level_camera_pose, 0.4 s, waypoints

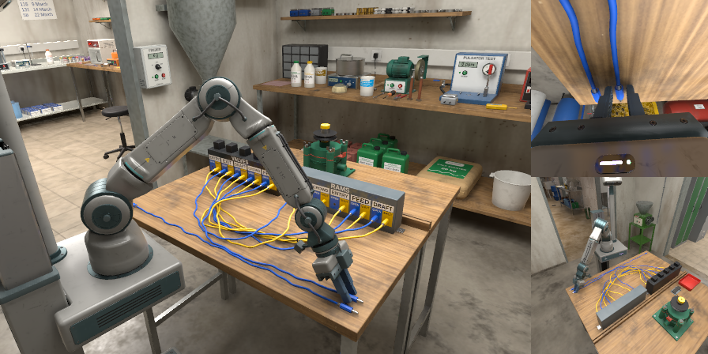R 185 648 716, 40 87 -28, 58 0 82, 22. Base. Camera 664, -1 41 91, 100 4 0
R546662429540587472558500582022 B500500500

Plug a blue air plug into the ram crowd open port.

R546663429540587472558500582000
